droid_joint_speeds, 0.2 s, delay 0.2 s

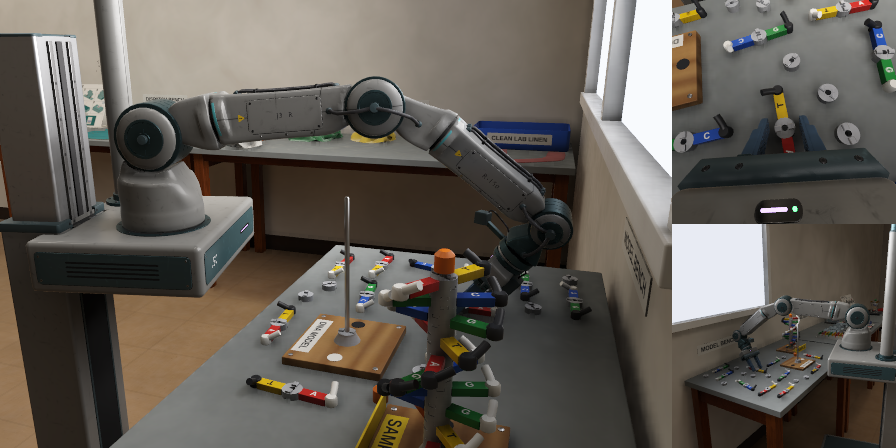R joints -2 77 -5 52 19 89 16, 604 57 799, -59 25 -77, 40 92 -1, 43. Torso joints 564. Base. Camera 489 -999 1253, -11 95 -28, 99 11 -1

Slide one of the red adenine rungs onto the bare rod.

[0.00, -0.01, 0.00, 0.02, 0.00, -0.01, 0.00, 1.00, 0.000, 0.000, 0.000, 0.00]
